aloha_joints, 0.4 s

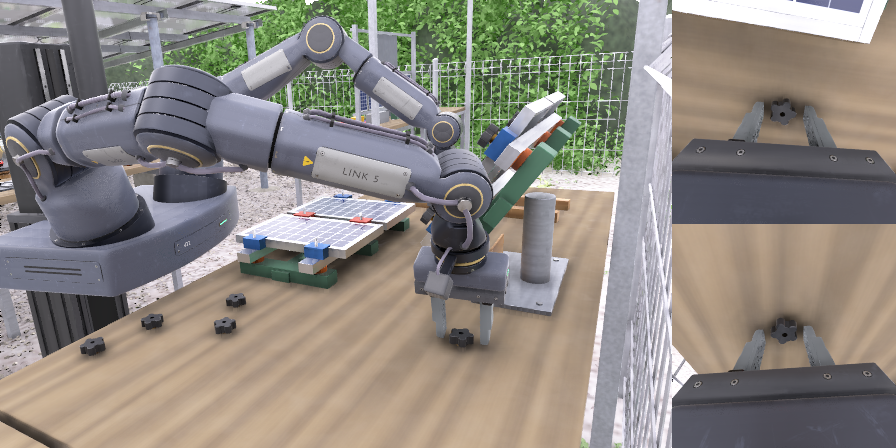R joints 21 76 40 45 -47 67 -71, 667 -203 19, 4 26 -96, -99 16 0, 48. L joints -2 65 -11 61 -12 53 -8, 622 227 19, 1 0 -100, 21 98 1, 50. Torso joints 579. Base. Camera 671 -834 362, -26 92 -29, 97 25 -5
[-0.028, 1.128, -0.199, 1.073, -0.217, 0.927, -0.139, 0.45, 0.361, 1.326, 0.690, 0.788, -0.823, 1.176, -1.235, 0.44, 0.579, 0.000, 0.000, 0.000]

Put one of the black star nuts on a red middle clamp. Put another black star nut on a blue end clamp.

[-0.026, 1.136, -0.199, 1.064, -0.217, 0.930, -0.139, 0.00, 0.361, 1.329, 0.690, 0.785, -0.822, 1.177, -1.239, 0.00, 0.579, 0.000, 0.000, 0.000]
